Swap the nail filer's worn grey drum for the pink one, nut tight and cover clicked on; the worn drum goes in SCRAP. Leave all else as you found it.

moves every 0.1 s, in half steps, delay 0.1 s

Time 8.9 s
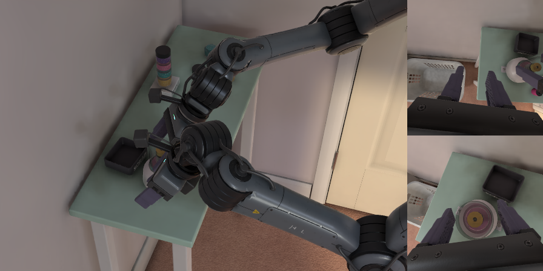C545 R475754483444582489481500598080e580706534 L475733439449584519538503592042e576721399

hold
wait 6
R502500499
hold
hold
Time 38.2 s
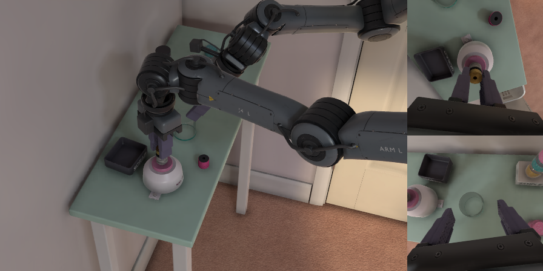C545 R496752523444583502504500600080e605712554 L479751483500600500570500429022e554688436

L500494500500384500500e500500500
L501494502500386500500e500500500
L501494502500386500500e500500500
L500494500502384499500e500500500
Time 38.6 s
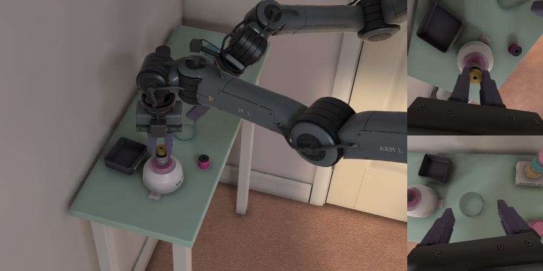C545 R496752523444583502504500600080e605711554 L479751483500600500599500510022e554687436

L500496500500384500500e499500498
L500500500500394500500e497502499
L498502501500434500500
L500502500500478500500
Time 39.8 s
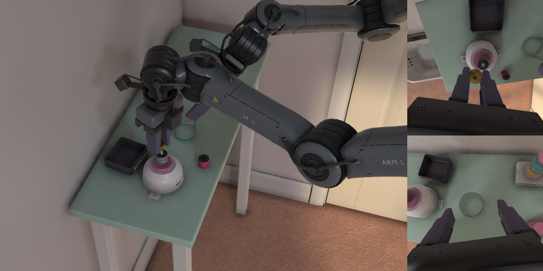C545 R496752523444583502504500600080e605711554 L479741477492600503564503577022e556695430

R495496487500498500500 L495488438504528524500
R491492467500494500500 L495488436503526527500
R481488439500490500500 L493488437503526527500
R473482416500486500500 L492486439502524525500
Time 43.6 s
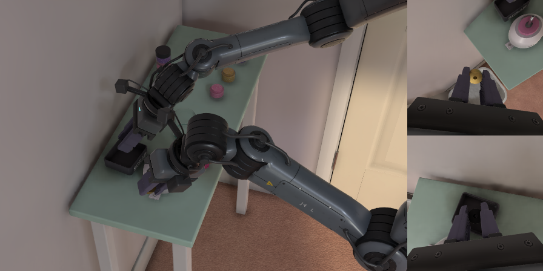C545 R456762499443582496493500600023e569696528 L475733442449584519582541539022e581723404

R500532500
R500526500
R500516500500500500510
R500508500500500500509
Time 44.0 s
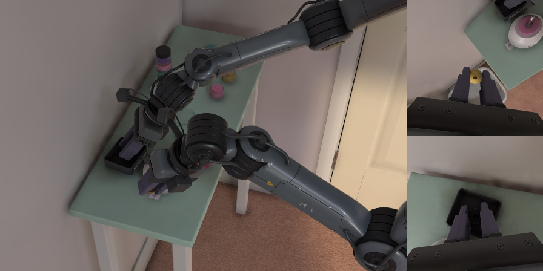C545 R456768499443582496493500600023e568696525 L475734442449584519582541539022e581723404

R499504498
hold
hold
hold
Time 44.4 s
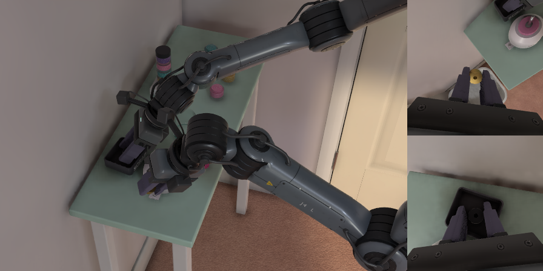C545 R456770499443582496493500600032e568696525 L475733442449584519582541539022e581723404

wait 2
R500484500
R503466501
R509442501e516510528
R523428498500498500504
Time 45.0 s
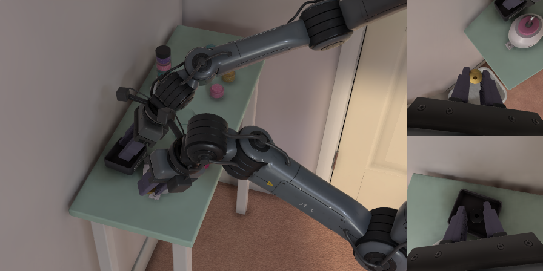C545 R456766499443582496493500600032e569696527 L475733442449584519582541539022e581723404

R559454494
R593490493499498498507
R611510491
R609508490499498498511e582548539
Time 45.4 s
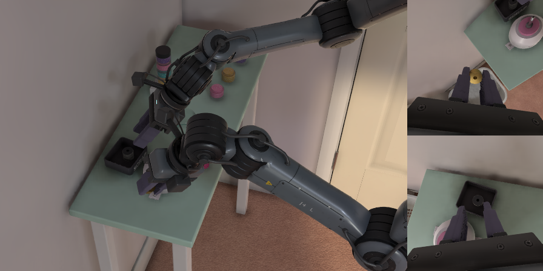C545 R468756498443582495492500600032e579704537 L475733442449584519583541539022e581723404

R607508490501496497500e581542531
R609510490501496497503e579534532
R607512490e577526532
R595516492499498498500e569518529
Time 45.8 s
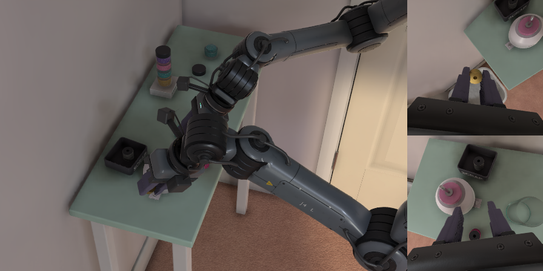C545 R492757496444583495490499599046e597713545 L475733442449584519583541539022e581723404

R557524495
R520530497
R502522499
hold
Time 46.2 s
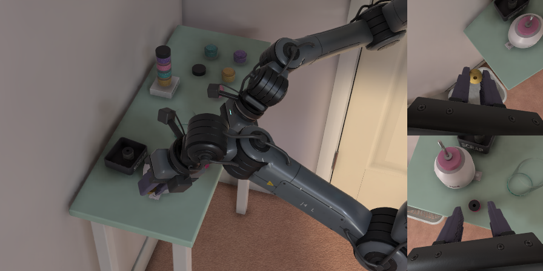C545 R506762495445583494489500599046e606715550 L476734442449584519582541539022e581723404

hold
hold
R495508498
R488516496
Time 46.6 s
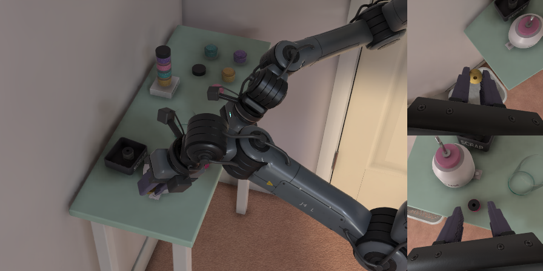C545 R506763495445583494489500599046e606714551 L475733442449584519582541539022e581723404

R482526496
R479534495
R483528495
R489516498500500500471
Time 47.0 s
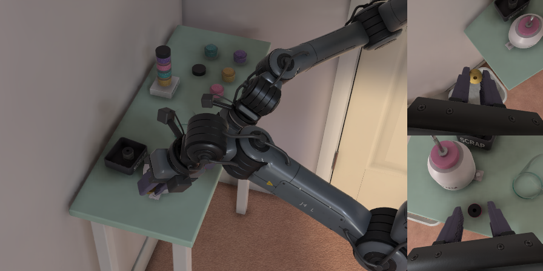C545 R502769494445583494489500599046e603714549 L475733442449584519582541539022e581723404

R494508500
R498504501
hold
hold
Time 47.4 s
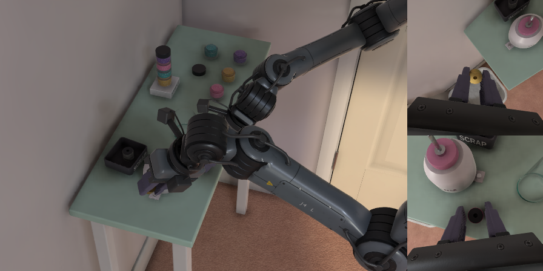C545 R501771494445583494489500599029e602714549 L475733442449584519582541539022e581723404

hold
hold
R500500500500500500492
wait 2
R500486500
R497468499
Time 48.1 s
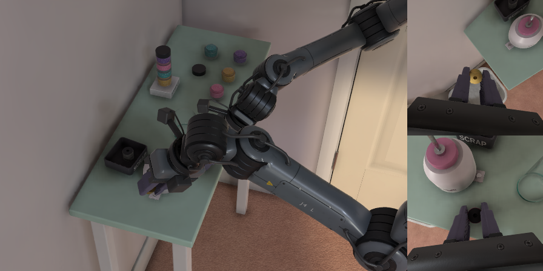C545 R501771494445583494489500599024e602714549 L475733442449584519582541539022e581723404

R480444492500496500500
R462426482500494500500e467502465
R445420475500492500500
R436424469500492500500
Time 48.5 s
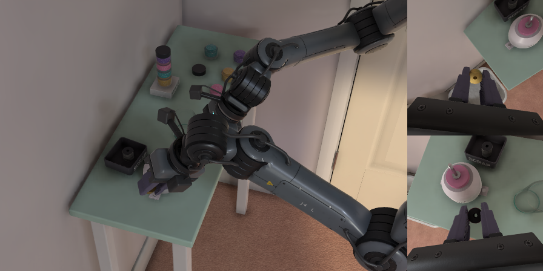C545 R495757491445583492486500599024e598714545 L475734442449584519582541539022e581723404

R432438469500494500500
R434454470500494500500
R448478478
R465496485
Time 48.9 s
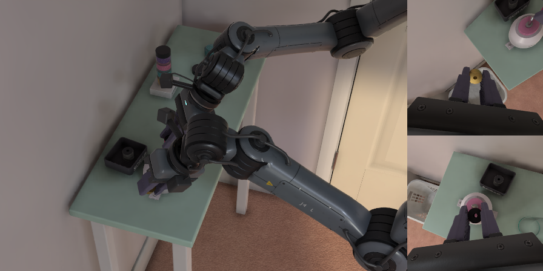C545 R481745484445583489481500598024e584709535 L475733442449584519582542539022e581723404

R485504493
R496502499
hold
hold
R499506498
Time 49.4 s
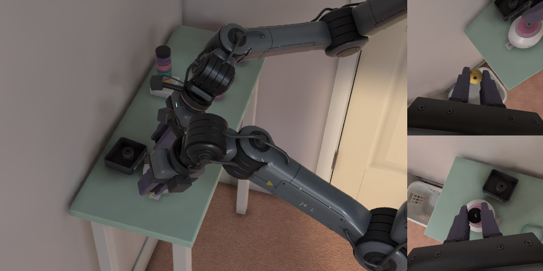C545 R477746483445583489481500598024e580706533 L475733442449584519582541539022e581723404

R499512498
R500516500
R501520502
R501528502e509508501
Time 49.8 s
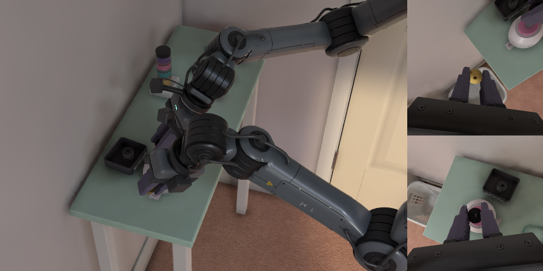C545 R477748483445583489481500598024e580706533 L475733442449584519582541539022e581723404

R500534500
R502534499
R502542499499500498520
R504544499
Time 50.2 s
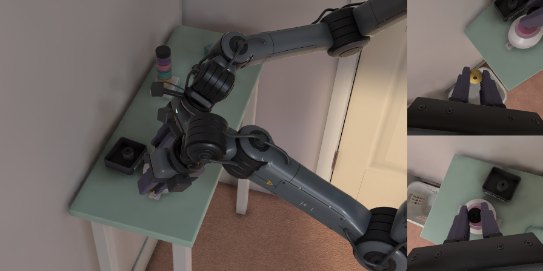C545 R477750483444582489481500598024e581707534 L475733442449584519582541539022e581723404

R504542499
hold
R500500500
hold
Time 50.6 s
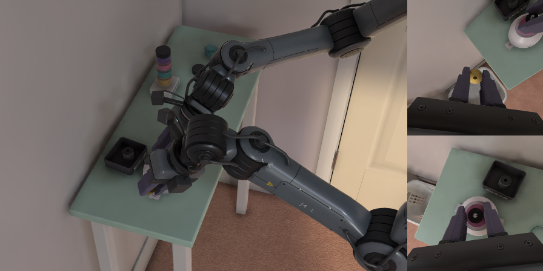C545 R477756483445583489481500598041e582708534 L475734442449584519582541539022e581723404

hold
hold
hold
R509486501 L501502508501498496500
R517472507500500500504 L503506520501494491500
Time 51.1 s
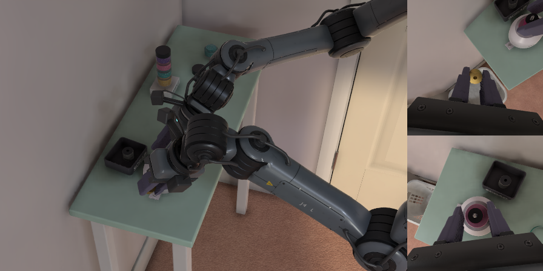C545 R477756483445583489481501598044e582707534 L475733442449584519582541539022e581723404

R529460524500502500500 L502508537501488485500
R539456544500506500515 L505510549503482478500
R540474571502512499500e541518526 L505512557502478476500
R537496593502516499510e549516536 L507512561502478474500
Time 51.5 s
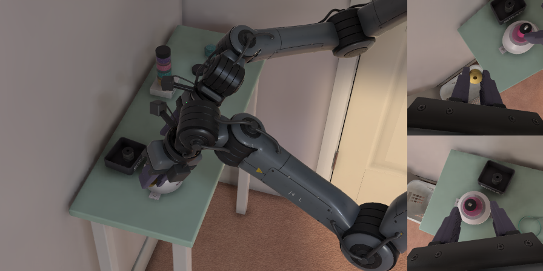C545 R483748488445583490483501599059e586710537 L476735449457589516583531547022e574719405

R534508603500518500500e550512546 L508512561501476472500
R532510603500518500510e551506548 L508512561500476475500
R532508597500518500500e547502545 L506512559498476475500e468458547
R530508587500516500500e544500542 L506512559498476475500
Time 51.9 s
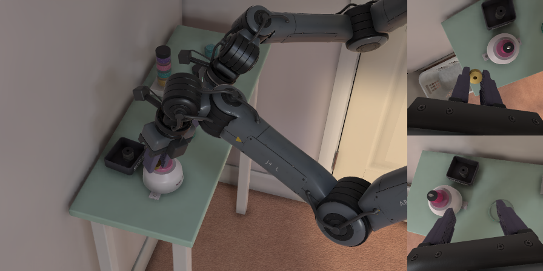C545 R491748510444583498496500600079e597712547 L477738463473596510577515562022e564711414

R518516557500510500500e533500529 L507512561496474476500
R507522525500504500500 L507512561494474477500
R500516506 L504516554495476479500
R500506500 L504522547495480480500
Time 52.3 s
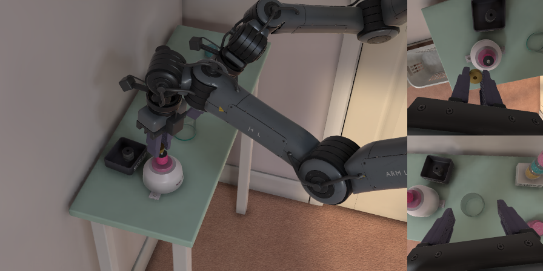C545 R495751523444583502504500600079e604712553 L479741477491600503565503576022e557698427

L506528530496488489500
L503530509
L501522497
hold
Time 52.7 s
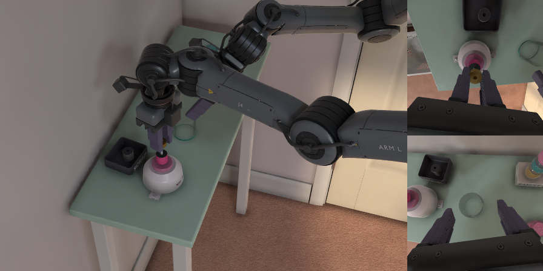C545 R495752523444583502504500600079e605712554 L480747484500600500557500582022e554687436

hold
L500500500
hold
hold
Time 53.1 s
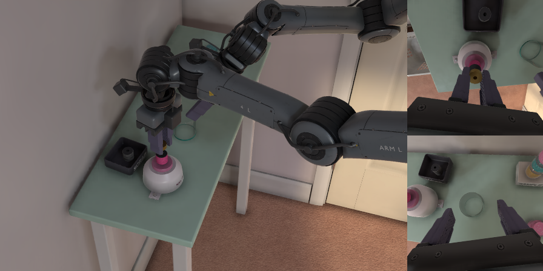C545 R495752523444583502504500600079e605712554 L480748483500600500557500582022e554687436

L500508500
L499514498
L499516498
L500514500e501506496
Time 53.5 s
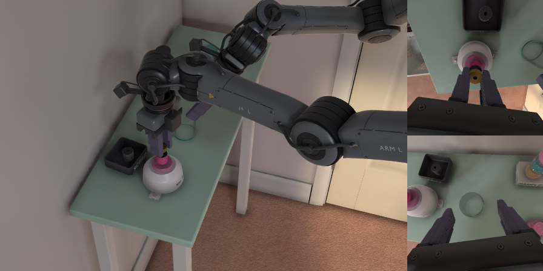C545 R495752523444583502504500600079e605712554 L479750483500600500558500582022e554687436

L500508500
L500502500
hold
hold
L500502500500550500500
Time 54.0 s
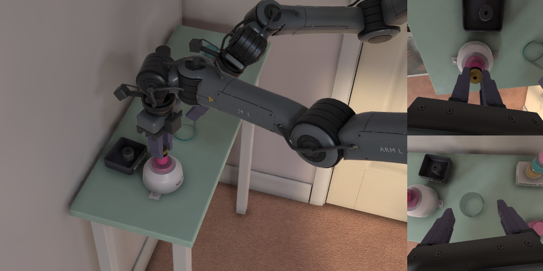C545 R495752523444583502504500600079e605712553 L480751483500600500558500582022e554688435

L500502500500600500500
L500502500500616500500
L500502500500616500500
L500502500500616500500
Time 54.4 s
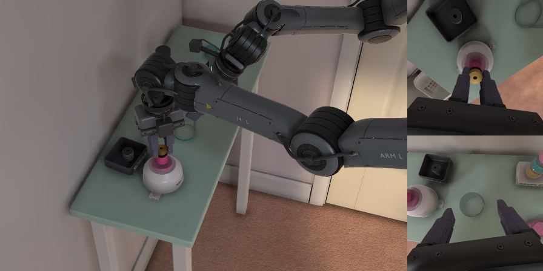C545 R495752523444583502504500600079e605712553 L479751483500600500597500525022e554690433

L500502500500618500500
L501502502500616500500
L501502502500616500500e481484488
L502502499500616500500
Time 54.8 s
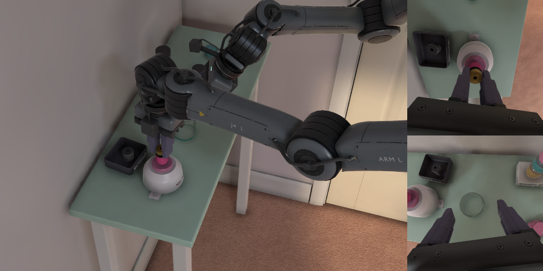C545 R495752523444583502504500600079e605712554 L479751483500600500580500440022e552690430

L502502499500616500500
L503502501500616500500e473460497
L503502501500616500500
L502502499500616500500
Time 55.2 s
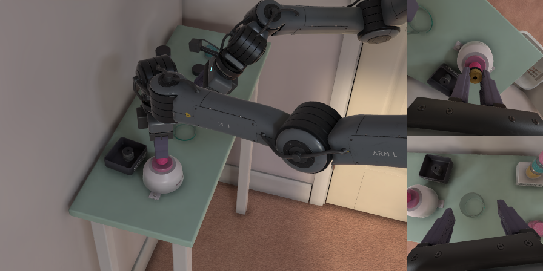C545 R495752523444583502504500600079e605712553 L479751483500600500503500400022e547684429

L502502499500616500500
L502502499500614500500
L502502499500614500500e495484504
L502502499500616500500e499494503
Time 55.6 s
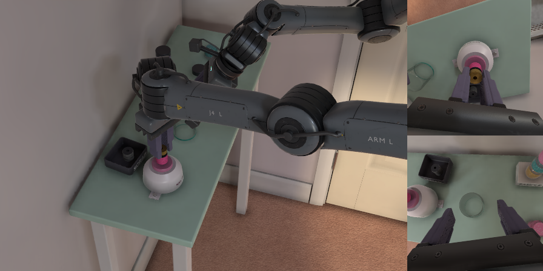C545 R495752523444583502504500600079e605712554 L479751483500600500424500435022e542674429

L502502499500616500500e501500502
L502502499500614500500e502504499
L501502497500614500500e502506499
L501502497500616500500e500502500
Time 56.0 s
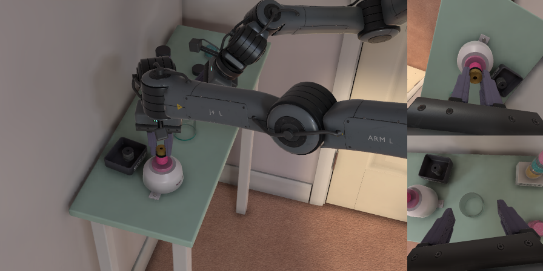C545 R495752523444583502504500600079e605712554 L479751483500600500402500518022e542674430

L501502497500616500500e500502500
L501502497501616502500e499502498
L499502498501614502500e498496501
L499502498500614500500e502504499
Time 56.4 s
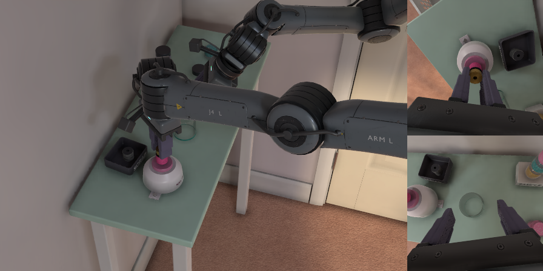C545 R495752523444583502504500600079e605712554 L479751483500600500453500588022e542673429

L500502500500616500500e504510499
L500502500500616500500e501500502
L500504500500614500510e500500500
L500504500501614502500
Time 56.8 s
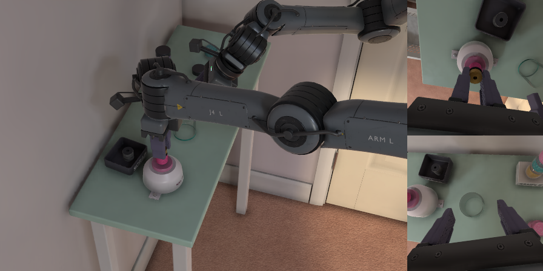C545 R495752523444583502504500600079e605712553 L480751483500600500539500592022e542673430

L500504500500608500500e500500500
L500504500500566500500
L500502500500522500500
hold
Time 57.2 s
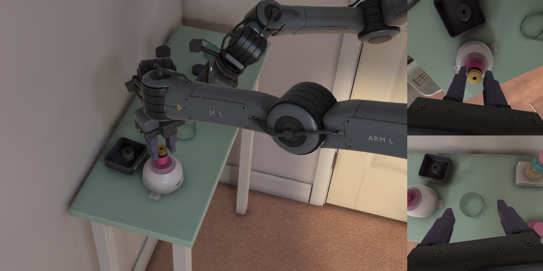C545 R496752523444583502504500600079e605712553 L480752483500600500586500551032e542673430

L498498501
hold
hold
L500500500500450500500
L500500500500400500500e511532494
